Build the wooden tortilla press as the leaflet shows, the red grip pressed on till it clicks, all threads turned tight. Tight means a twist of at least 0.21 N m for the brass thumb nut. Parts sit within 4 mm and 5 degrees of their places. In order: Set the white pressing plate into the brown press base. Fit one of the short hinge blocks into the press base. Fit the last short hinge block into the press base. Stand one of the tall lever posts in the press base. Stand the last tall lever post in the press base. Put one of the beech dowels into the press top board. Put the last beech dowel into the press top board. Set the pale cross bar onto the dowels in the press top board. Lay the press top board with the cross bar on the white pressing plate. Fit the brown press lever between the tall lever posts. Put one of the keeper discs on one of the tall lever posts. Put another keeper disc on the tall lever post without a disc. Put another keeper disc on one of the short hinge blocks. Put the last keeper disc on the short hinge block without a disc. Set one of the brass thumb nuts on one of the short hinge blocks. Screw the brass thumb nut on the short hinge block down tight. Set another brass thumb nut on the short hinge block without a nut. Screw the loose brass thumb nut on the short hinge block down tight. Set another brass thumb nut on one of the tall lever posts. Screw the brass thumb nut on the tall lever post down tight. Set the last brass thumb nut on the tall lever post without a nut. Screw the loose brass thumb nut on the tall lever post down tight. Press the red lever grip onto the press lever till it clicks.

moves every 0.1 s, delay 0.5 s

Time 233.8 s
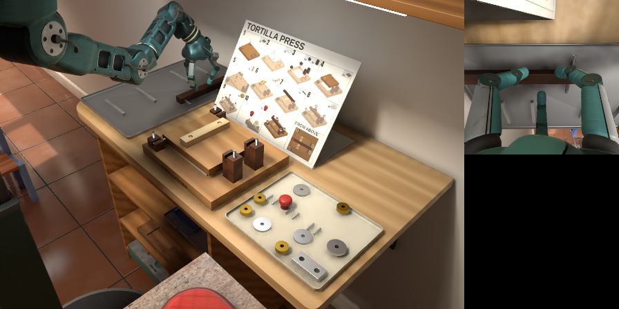C537 R470664572500600499402500480052t500466653i530517653m470517653e426617503

hold
hold
R497506494
R495515492502500499500
R495519493
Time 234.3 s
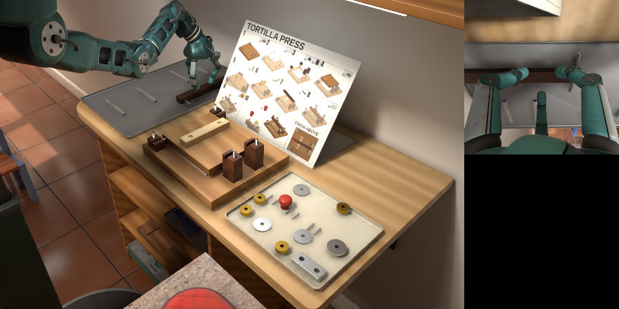C537 R471664573500600499402499480052t500466653i530517653m470517653e427614505

R497516496
R499509497
hold
hold
hold
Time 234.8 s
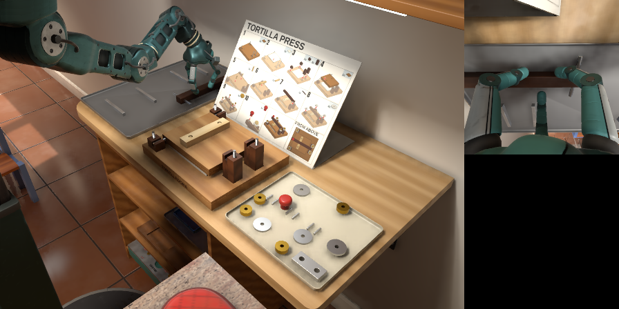C537 R470669572500600500402500480052t500466653i530517653m470517653e427616504

hold
hold
hold
R499495497
hold
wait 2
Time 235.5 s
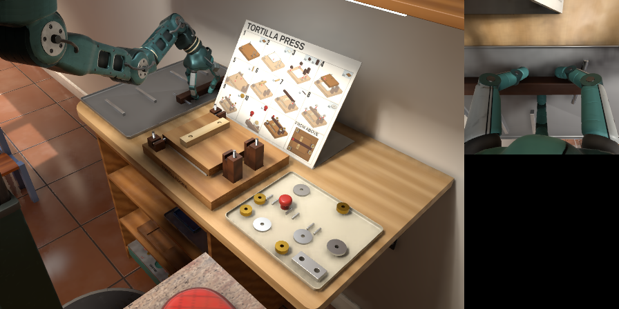C537 R470673572500600500402500480052t500466653i530517653m470517653e427617503

Rt500503500i497498500m503498500
Rt500509500i492496500m507496500
Rt500507500i494497500m505497500
Rt500503498i496497498m505497498
Rt500509497i488493495m513492495
Rt500510496i487492494m514492494
Rt500510497i487492495m515491494
Rt500505498i491495497
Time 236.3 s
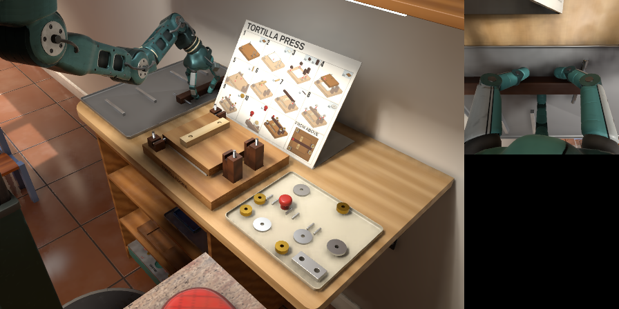C537 R470673572500600500402500480046t500469653i527516653m472516653e427617503

Ri493496497
Ri493497497m516491493
Ri493497497
R499494497i493497497
R498487497i492497497
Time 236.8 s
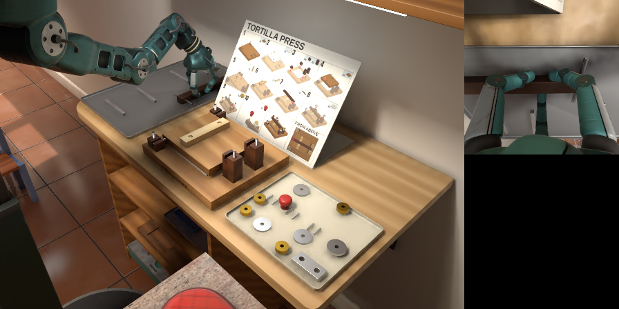C537 R470673572500600500402500480032t500478650i519511650m475514652e427617503

R498479496i492498497
R496478492i492498497
R494481486i491498497m517490493
R491488479t500505498i490497496m519489491
R488492475t500507498i489497496m521488490
R486494471t500507497i488497495
R485494469t500508496i489493494m519489491
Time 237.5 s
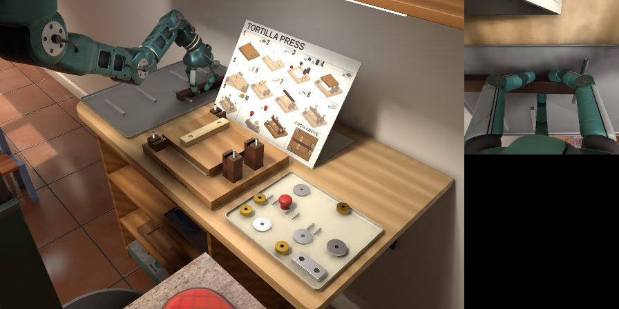C537 R470670572500600500402500480032t500478650i519511651m475514652e427617503

R484494467
R483494465t500507497
R481493463
R481493462
R482494465
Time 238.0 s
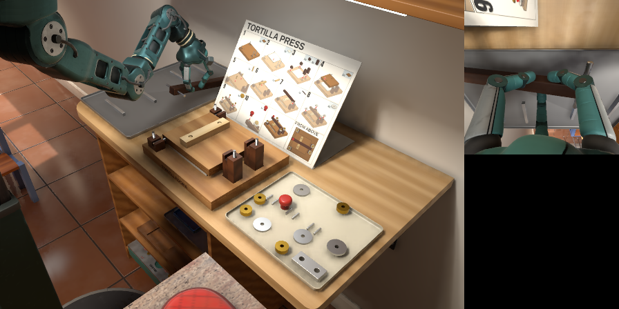C537 R465663563500600501402501480030t500479650i517510650m475514653e424627497

R484495468i491495496
R488496475
R491497482t500504498
R495498489m521488491
Rt500502499
